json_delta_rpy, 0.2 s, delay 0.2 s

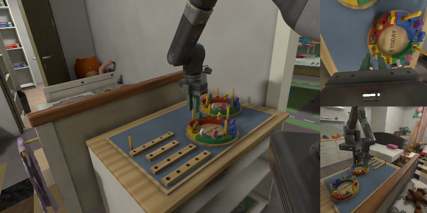R 467 356 102, 0 0 -100, -52 -85 -1, 21. Base. Camera -276 232 439, 87 32 -39, 31 -95 -9

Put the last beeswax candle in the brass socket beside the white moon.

{"arm": {"position": {"x": -30.0, "y": 28.7, "z": 2.4}}}
